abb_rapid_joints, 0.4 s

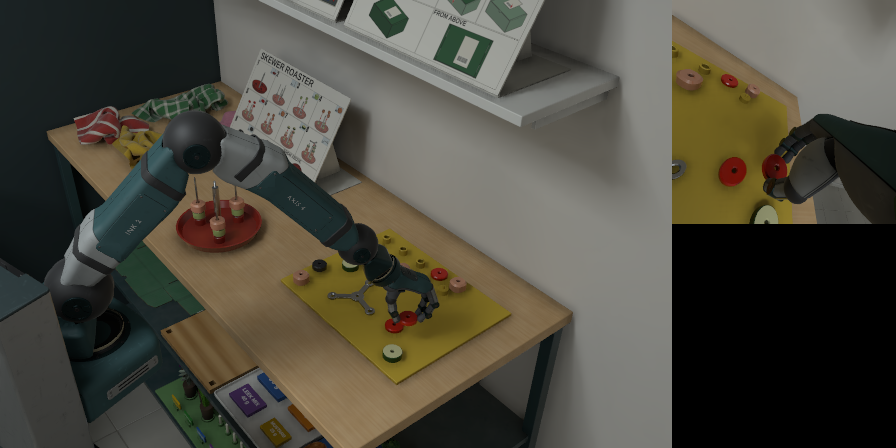R joints 41 35 103 5 0, 525 -385 75, 0 0 -100, 75 -66 1, 32, tips 15 21 124, 24 68 125, 7 68 125. Torso joints 659. Base. Camera -461 -941 1081, 66 49 -57, 60 -80 0
MoveAbsJ [41.0,34.7,103.4,4.6,0.0], vmax, fine, tool0;
g_MoveTo 32.2;
Set_thumb [15.1,20.8,124.2];
Set_index [23.5,67.9,125.4];
Set_middle [6.6,68.0,124.8];
Set_torso [659.4];
Set_base [0.0,0.0,0.0];

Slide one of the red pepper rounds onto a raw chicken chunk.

MoveAbsJ [33.3,25.0,112.9,4.9,0.2], vmax, fine, tool0;
g_MoveTo 17.6;
Set_thumb [15.1,24.8,123.6];
Set_index [23.1,65.0,124.8];
Set_middle [6.6,66.3,124.4];
